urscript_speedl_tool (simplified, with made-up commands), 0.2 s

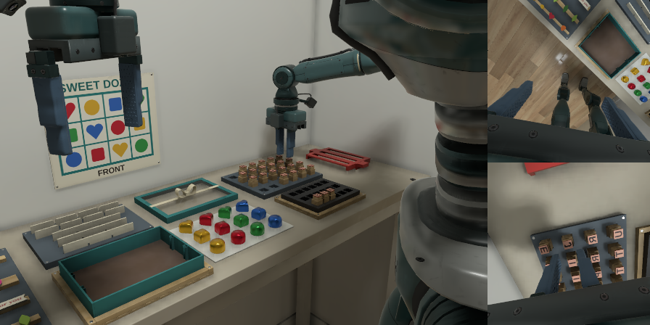R 113 339 1106, 0 100 -1, 66 0 -75, 27. L -156 103 431, 0 100 0, 34 0 94, 110. Base. Camera 398, 0 32 95, 100 1 0

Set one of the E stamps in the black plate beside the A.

right: speedl(in_tool([0.055, -0.133, 0.016, 0.00, 0.00, 0.00]), a=5)
right: rq_move(193)
left: speedl(in_tool([0.000, 0.000, 0.000, 0.00, 0.00, 0.00]), a=5)
left: rq_move(0)
set_base([0.000, 0.000, 0.00])
